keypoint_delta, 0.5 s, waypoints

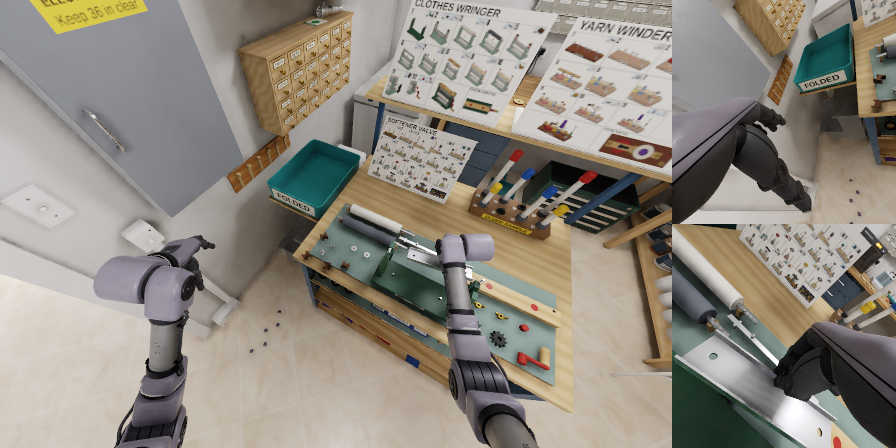R 383 735 373, -5 99 -12, 31 13 94, 0, tips 15 40 124, 21 52 126, 5 51 125, -12 43 56, -28 40 51. L -356 561 255, -3 100 4, 13 4 -99, 96, tips 15 12 123, 26 -105 124, 5 -106 125, -16 -106 122, -40 -102 103. Base. Head 0 55. Camera 852, 0 82 57, 100 0 0

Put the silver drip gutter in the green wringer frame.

R458487487498502509505501506t506536479i498477488m500483489r500500500l500500500 L499500500t500500500i500500500m500500500 B500500500
